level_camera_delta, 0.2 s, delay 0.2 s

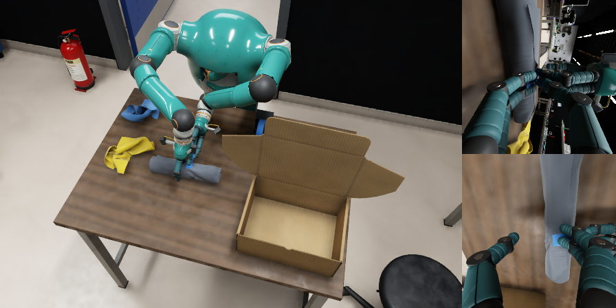R -168 1109 756, -10 99 -12, 24 14 96, 64, tips 0 -41 146, 12 41 147, -12 39 146. L -141 1114 830, -25 21 -94, -6 -98 -21, 5, tips 0 10 144, 12 -12 147, -12 -12 146. Base. Camera 1184, 1 80 60, 100 -1 0

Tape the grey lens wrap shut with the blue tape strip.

R499504500500500501501t500499500i500500500m500504502 L500500499500500500519t500515503i500493500m500492500
